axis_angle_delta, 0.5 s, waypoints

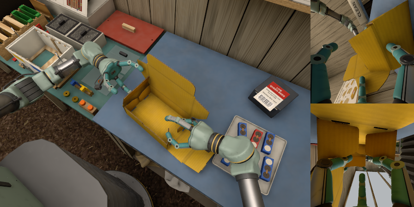R 485 -118 884, -2 92 -39, -90 15 41, 59, tips 0 -35 145, 25 23 145, -38 21 146. L 513 94 930, -13 -99 -1, 0 1 -100, 128, tips 0 72 147, 63 -36 147, -62 -36 147. Base. Camera 265 -237 1524, 35 31 -88, 58 -81 -5

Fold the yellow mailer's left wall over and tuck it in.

right position: 0.0 0.0 -1.4; rotation: 0.25 0.93 -0.26 1.4; gripper: 7.2; thumb: 0.0 -0.9 0.1; index: 1.4 -0.1 0.1; middle: 0.0 0.0 0.0
left position: 0.1 -0.4 -1.0; rotation: -0.82 0.55 -0.17 0.3; gripper: 11.8; thumb: 0.0 -0.6 0.1; index: -0.7 0.4 0.1; middle: 0.6 0.4 0.1
base: 0.0 0.0 0.0
